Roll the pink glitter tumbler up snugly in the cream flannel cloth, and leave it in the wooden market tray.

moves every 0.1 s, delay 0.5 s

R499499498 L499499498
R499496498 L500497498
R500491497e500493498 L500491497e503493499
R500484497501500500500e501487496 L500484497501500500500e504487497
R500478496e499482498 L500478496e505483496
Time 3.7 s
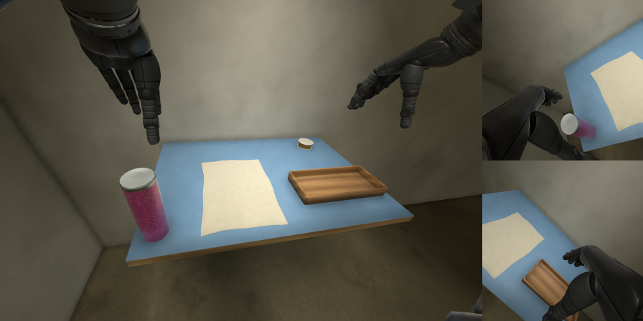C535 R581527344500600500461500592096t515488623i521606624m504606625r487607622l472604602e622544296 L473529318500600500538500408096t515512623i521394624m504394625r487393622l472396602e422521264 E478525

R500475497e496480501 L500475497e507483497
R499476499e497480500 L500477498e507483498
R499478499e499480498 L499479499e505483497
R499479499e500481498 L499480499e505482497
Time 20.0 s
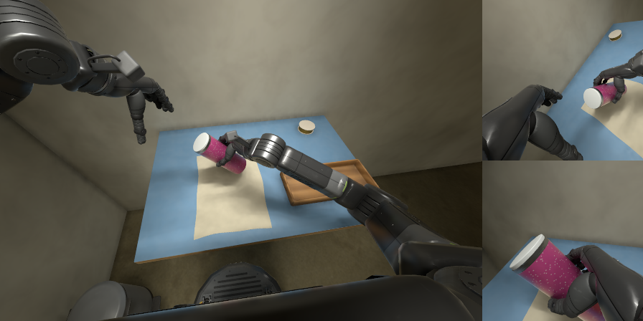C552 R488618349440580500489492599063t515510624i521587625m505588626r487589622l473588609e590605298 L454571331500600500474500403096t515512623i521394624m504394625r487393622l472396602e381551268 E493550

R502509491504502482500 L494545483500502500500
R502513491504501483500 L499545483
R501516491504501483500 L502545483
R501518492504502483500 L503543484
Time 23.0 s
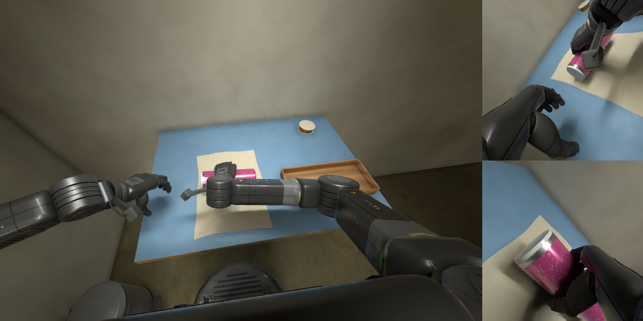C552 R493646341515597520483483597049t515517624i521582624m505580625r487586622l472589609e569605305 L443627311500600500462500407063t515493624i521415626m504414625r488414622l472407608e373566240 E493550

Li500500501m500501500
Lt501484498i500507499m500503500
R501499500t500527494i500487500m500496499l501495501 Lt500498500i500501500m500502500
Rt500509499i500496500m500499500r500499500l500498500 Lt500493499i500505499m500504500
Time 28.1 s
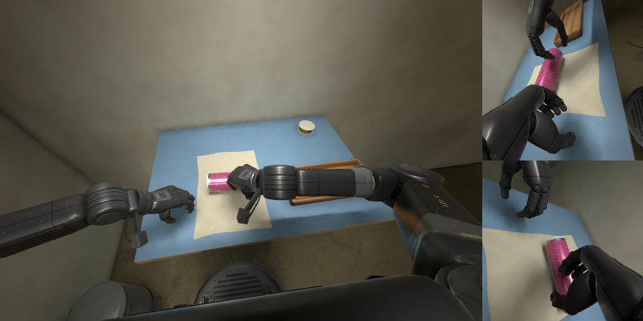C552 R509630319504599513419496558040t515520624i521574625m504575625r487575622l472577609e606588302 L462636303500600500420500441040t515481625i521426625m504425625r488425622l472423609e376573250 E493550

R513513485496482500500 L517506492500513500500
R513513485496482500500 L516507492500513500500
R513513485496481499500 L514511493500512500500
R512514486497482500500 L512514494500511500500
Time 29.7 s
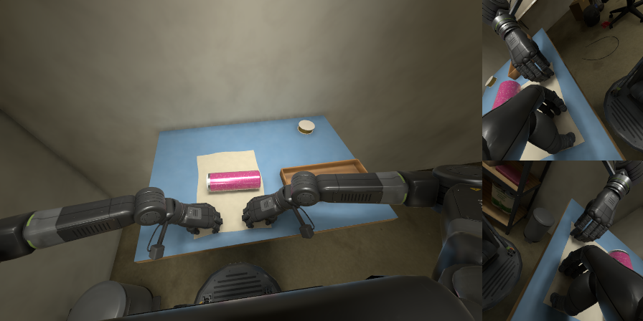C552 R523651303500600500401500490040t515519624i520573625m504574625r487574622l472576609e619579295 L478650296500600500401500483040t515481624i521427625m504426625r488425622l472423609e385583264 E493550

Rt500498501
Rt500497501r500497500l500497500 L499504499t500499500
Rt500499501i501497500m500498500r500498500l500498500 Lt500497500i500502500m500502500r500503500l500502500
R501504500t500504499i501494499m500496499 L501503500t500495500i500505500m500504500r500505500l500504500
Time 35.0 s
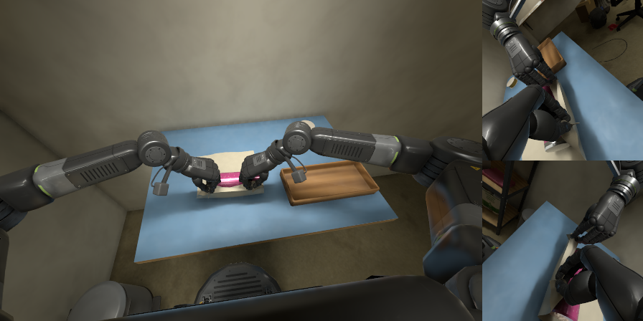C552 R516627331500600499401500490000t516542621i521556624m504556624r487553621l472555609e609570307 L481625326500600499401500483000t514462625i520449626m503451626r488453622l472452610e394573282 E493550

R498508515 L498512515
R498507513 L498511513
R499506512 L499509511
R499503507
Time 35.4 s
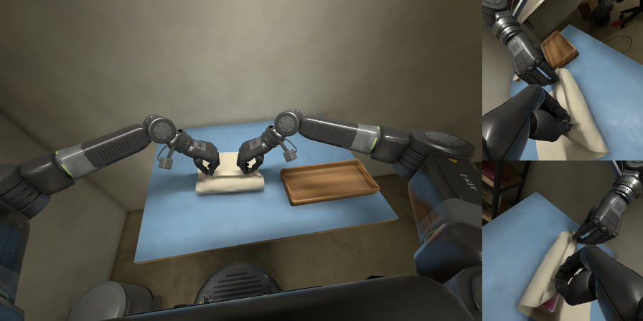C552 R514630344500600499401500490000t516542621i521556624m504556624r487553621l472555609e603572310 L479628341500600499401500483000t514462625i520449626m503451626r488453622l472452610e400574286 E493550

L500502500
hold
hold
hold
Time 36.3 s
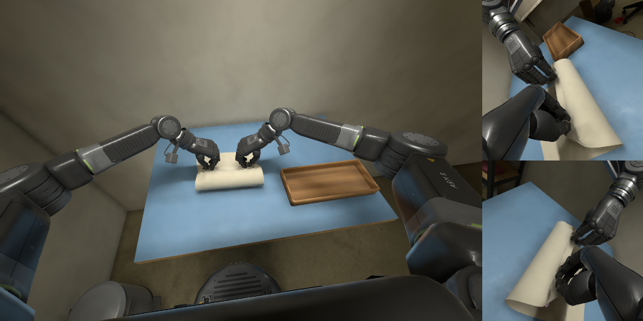C552 R513634353500600500401500490000t516542621i521556624m504556624r487553621l472555609e598574312 L478634349500600500401500483000t514462625i520449626m503451626r488453622l472452610e404577289 E493550

R499498507t499483503i500512501m500512501r500510500l500513500 L499498506t501513499i501489499m501484499r500482501l499481500
R498492510501501500500t499484502i500513501m500511501r500513500l500511500 L498495510t501516500i501483501r500482500
R499486512501503501500t500490501i500508500l500509500 L495491513t500512500i500487499m500489500r500488499l501493499
R499479506502508503500i500503500l501505500 L486482513501500499500l501494499
R500475498503513504500 L477475513501499498500t500501500i500498499
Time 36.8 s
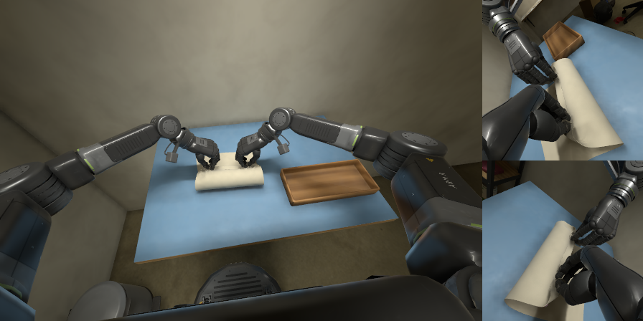C552 R513634354500600500401500490002t516541622i521557624m504559624r487557621l472558609e597575313 L477634350500600499401500483000t514461624i520447626m504448626r487448622l471446610e405577290 E493550

R500479490504517505500 L472479513502497493500l501497500
R499489485504518506500e523491489 L472488513504494487500
R498496482503518506500e522493488 L475498512505493485500
R497497481503517506500e518499488 L478502512505493485500
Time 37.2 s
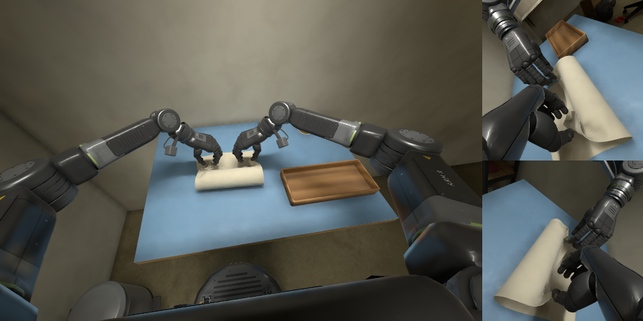C552 R512631358499600500400499493029t515525624i521569625m504569625r487569621l472570609e596574313 L476632355500600500401500483028t515476624i521432626m504432625r487431621l472432609e407576291 E493550

R497498481503517506500 L480504512505493484500
R498499481503518506500 L480504512505493484500
R498498481504518506500 L481503511505493484500
R497498481504518506500 L480503511505493484500
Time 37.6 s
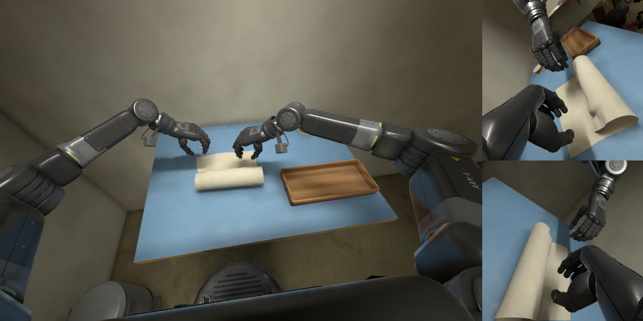C552 R512624353491599508403489521030t515524624i521570625m504570625r487570621l473572609e607569309 L463625362516599506404517477031t515476624i521430625m504430625r487431621l473428609e401577286 E493550

R497498482504517506500 L481504511505493485500e505514496
R497500481504518506500 L481505512505493485500
R495503480504518506500 L481504512505493485500
R493507479503517506500 L484503510504494486500
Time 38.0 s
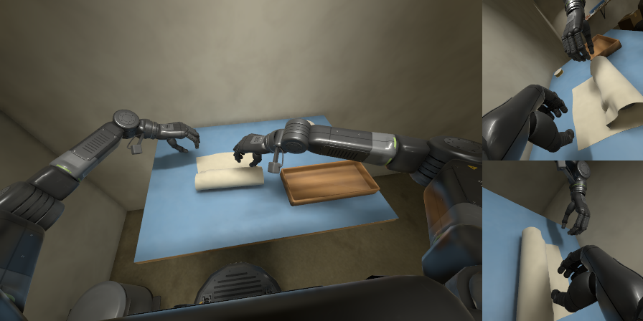C552 R510623345485598516413480545030t515524624i521570625m504570625r487570621l473572609e613573303 L455626368538591516414541469031t515476624i521430625m504430625r487431621l473428609e400586281 E493550

R491511477503517505500 L488502507503496490500
R489515476504518505500 L492502504502497493500
R488517476504518506500 L496501502
R488516476504516505500 L499499500501499499500
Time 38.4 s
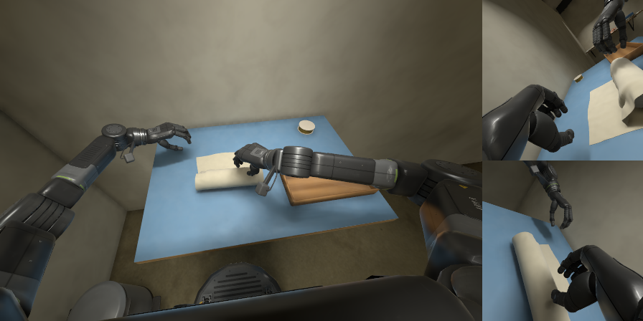C552 R509624338482595526430469564030t515524624i521570625m504570625r487570621l473572609e613586297 L447628374556579527430562465031t515476624i521430625m504430625r487431621l473428609e403592280 E493550

R491513481503512504500e478528487
R494508487502509502500e484518492
R497504493501505501500
hold
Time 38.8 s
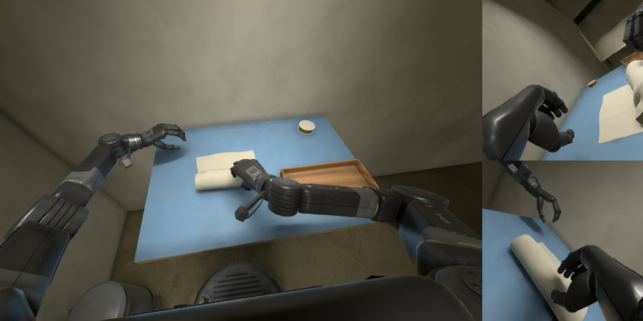C552 R504630328482592535452461578030t515524624i521570625m504570625r487570621l473572609e605603291 L444629376563571532439571464031t515476624i521430625m504430625r487431621l473428609e407594281 E493550

hold
L501499499
hold
hold
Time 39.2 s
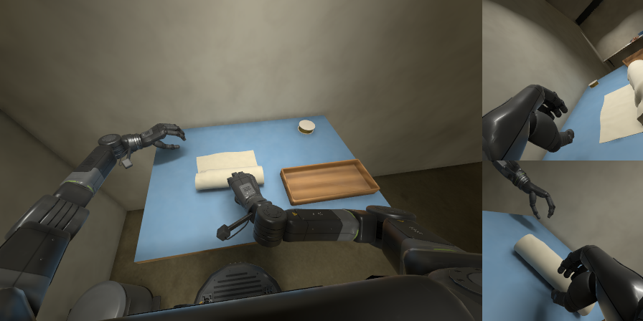C552 R502633323483590540465456583030t515524624i521570625m504570625r487570621l473572609e598612286 L444628376563570533439571464031t515476624i521430625m504430625r487431621l473428609e407594281 E493550

hold
L501498498
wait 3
Rt504502500i500504501
Rt529515497i501519501m500512503r500505501l499501500
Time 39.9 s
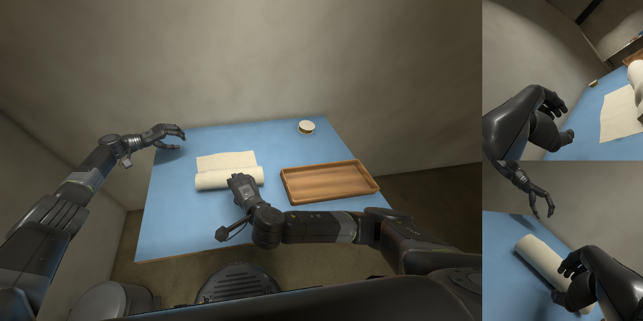C552 R501634323483590540465456583030t515524624i521570625m504570625r487570621l473572609e597612286 L444629376563571533439571464031t515476624i521430625m504430625r487431621l473428609e407594281 E493550

Rt547535485i503548491m500543502r499523502l496511499
Rt545552468i505558479m500561492r497553493l492524495
Rt518558458i504545476m500560478r496563478l490540484
Rt492547463r497542479l492534482
Rt487526480i501509492r498518486l496523483
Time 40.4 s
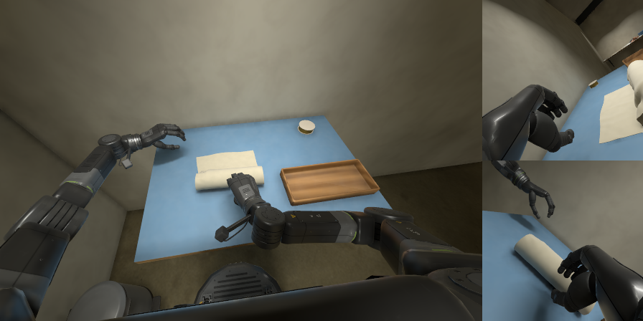C552 R501633323483590540465456583031t519526624i521573626m504570626r487570621l473572609e597612286 L444628376563571533439571464031t515476624i521430625m504430625r487431621l473428609e407594281 E493550

Rt491510492i501506495m501509492r499508492l498510491
Rt495503499i500505496m501506494l499505494
R501504500i500503497m500504495
R500514502
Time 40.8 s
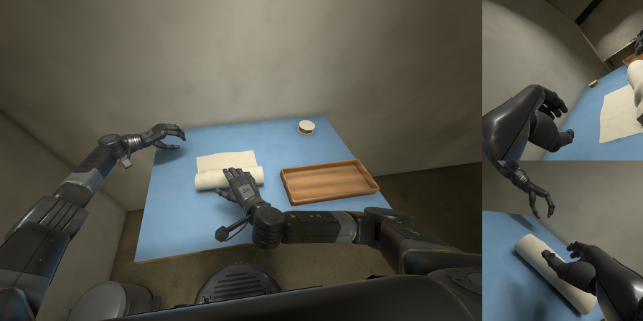C552 R501633323483590540465456583036t570586587i526635605m504640614r484632610l463606600e597612286 L444628376563571533439571464031t515476624i521430625m504430625r487431621l473428609e407594281 E493550

R499524504i500502498m500501499
R499531505i500502498
R499530504i500502497e500503495
R500524501
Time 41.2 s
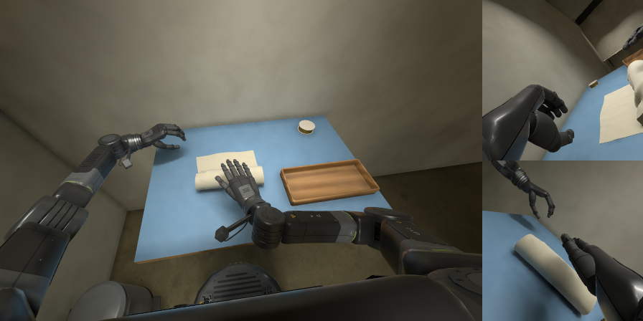C552 R501634323483590540465456583029t557604574i527643597m505652603r482644598l460622586e597612286 L444628376563571533439571464031t515476624i521430625m504430625r487431621l473428609e407594281 E493550

R500514507
R498508518i500501498
R497503529i500501498
R497502536e493492518
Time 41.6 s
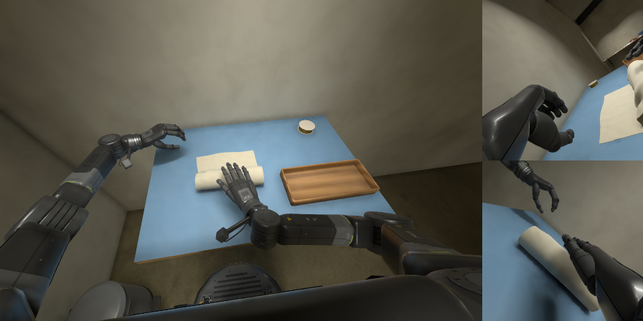C552 R501643325483590540465457583030t556604574i527644596m504653602r482645598l460623585e598614283 L444628376563571533439571464031t515476624i521430625m504430625r487431621l473428609e407594281 E493550

R496501540i501500500l500500501
R496501541i501501498
R496500540
R496499540i501501497e488490518
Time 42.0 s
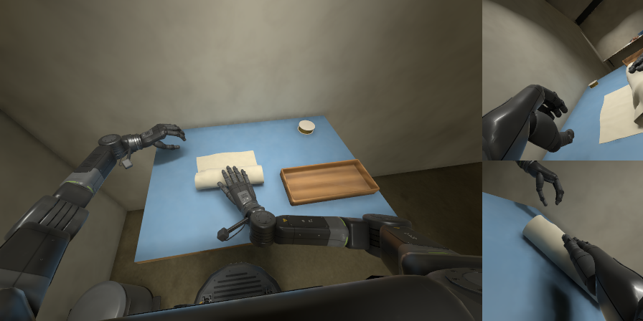C552 R500651331483590541465456583030t556604574i526645596m504653602r482645597l460623585e596614285 L444628376563571533439571464031t515476624i521430625m504430625r487431621l473428609e407595281 E493550

R496499540e486489519
R496500541t500499502i500502497e485490517
R496501540e483491516
R496501540t501498503i500502498e482491516
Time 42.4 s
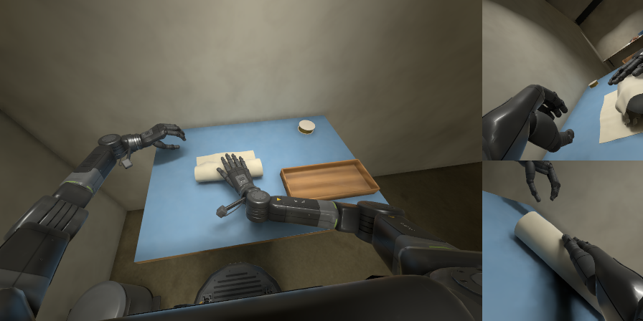C552 R498651348483590540465456583029t556604574i527644597m504653602r482645598l460623585e592610292 L444628376563571533439571464031t515476624i521430625m504430625r487431621l473428609e407594281 E493550

R496501538t501498503e481491515
R496501536t502498502i500502497
R497502532
R498502526t502499500i500499501
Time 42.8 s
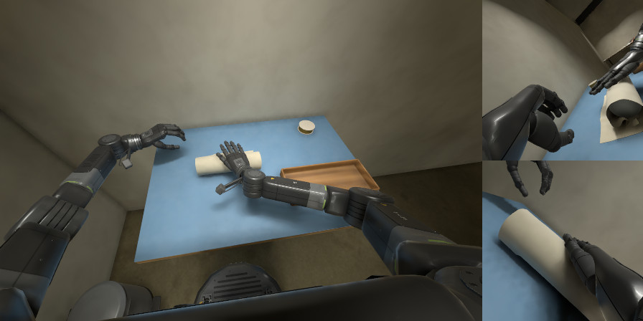C552 R495651366482590540465456583028t555605573i527643598m504653602r482645598l460623585e585606300 L444629376563571533439571464031t515476624i521430625m504430625r487431621l473428609e407595281 E493550

R498501519
R499500514t500500499
R499496509t498501499
R500487505
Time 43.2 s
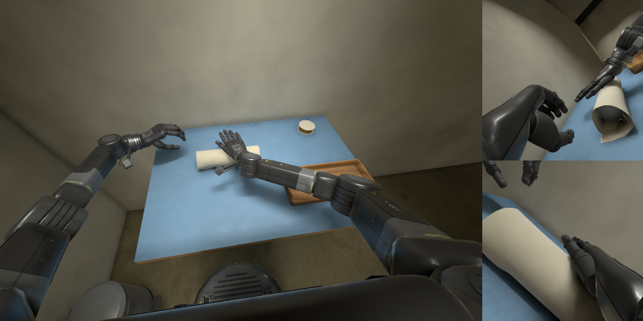C552 R493651383483590539465457583031t556603576i527645595m504653602r482645598l460623585e577602306 L444628376563571533439571464031t515476624i521430625m504430625r487431621l473428609e407595281 E493550

R501480495
R503478480e518495500
R506484466t500501500e524500495
R507492455e525507488
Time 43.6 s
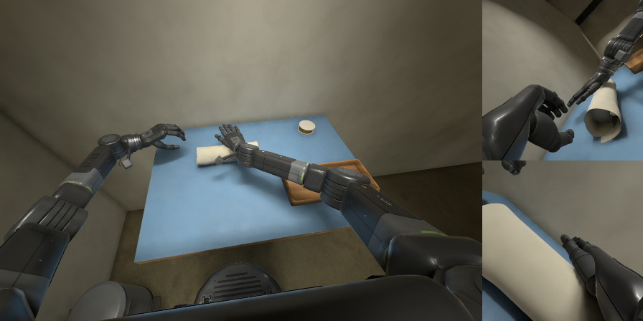C552 R492651391483590539465457583031t557603575i527644597m504653602r482645598l460623585e573600308 L444628376563571533439571464031t515476624i521430625m504430625r487431621l473428609e407595280 E493550

R507499449e524512484
R507499448e521512483
R506505458e515511485
R504513474e507510488
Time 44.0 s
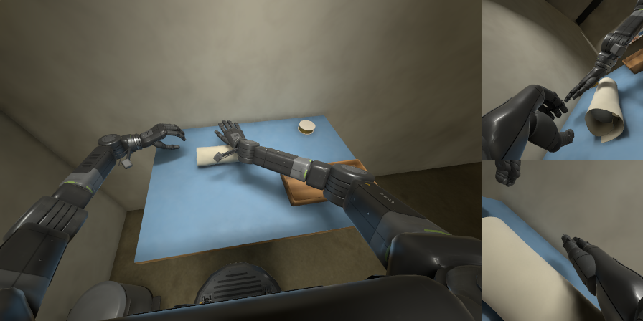C552 R492643386483590540465456583030t556603575i527644597m504653602r482645598l460623585e580598307 L444628376563570533439571464031t515476624i521430625m504430625r487431621l473428609e407595280 E493550

R502519486e501509491
R501519495
R500514498
hold
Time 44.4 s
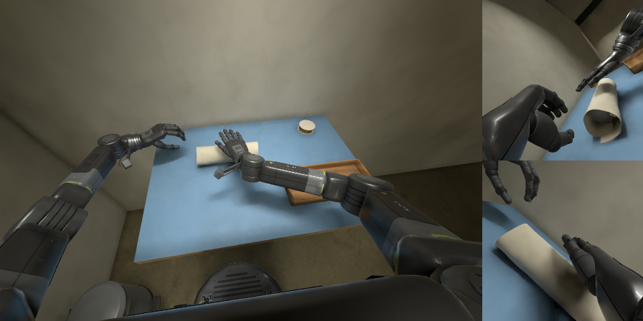C552 R495642365483590541465456583030t556604575i527644597m504653602r482645598l460623585e588603301 L444628376563571533439571464031t515476624i521430625m504430625r487431621l473428609e407594280 E493550

R501502498i500498502
hold
hold
Ri500497503l500498501
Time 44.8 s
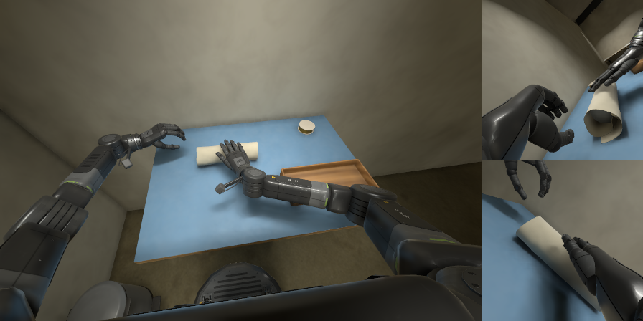C552 R496650361483590540465456583030t556604575i527644596m504653602r482645598l460623585e588607298 L444628376563571533439571464031t515476624i521430625m504430625r487431621l473428609e407594281 E493550

Ri500497504
Ri500497504l500498502
R501501499i500496504
hold
